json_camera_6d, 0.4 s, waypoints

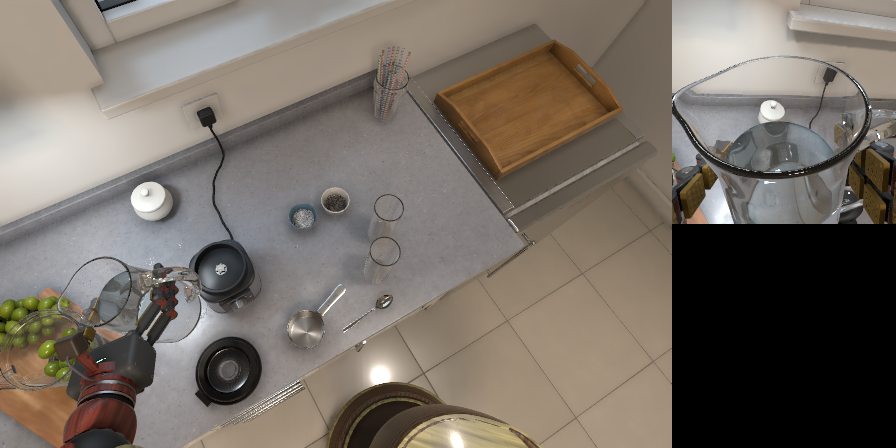R -327 107 672, -24 -57 79, 92 -39 -1, 105. Camera 964, 4 -39 -92
{"arm": {"position": [-0.327, 0.107, 0.672], "rotation": [-0.314, -0.720, -0.619, 0.919, -0.394, -0.008], "gripper": 0.105}}

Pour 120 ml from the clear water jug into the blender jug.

{"arm": {"position": [-0.344, 0.115, 0.676], "rotation": [-0.506, -0.634, -0.584, 0.853, -0.468, -0.231], "gripper": 0.096}}
